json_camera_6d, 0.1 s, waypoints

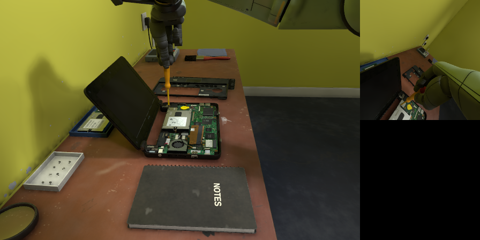R -38 -158 677, 7 84 55, -3 -55 84, 3, tips 19 45 148, 31 66 149, 7 69 149, -14 52 67. Camera 359, -4 -87 -49
{"arm": {"position": [-0.038, -0.158, 0.677], "rotation": [-0.997, 0.074, 0.010, -0.032, -0.545, 0.838], "gripper": 0.003, "thumb": [0.019, 0.045, 0.148], "index": [0.031, 0.066, 0.149], "middle": [0.007, 0.069, 0.149], "ring": [-0.014, 0.052, 0.067]}}

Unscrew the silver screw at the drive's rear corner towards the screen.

{"arm": {"position": [-0.040, -0.157, 0.680], "rotation": [-0.907, -0.132, 0.401, 0.408, -0.515, 0.754], "gripper": 0.000, "thumb": [0.022, 0.061, 0.143], "index": [0.028, 0.058, 0.147], "middle": [0.008, 0.060, 0.145], "ring": [-0.014, 0.051, 0.068]}}
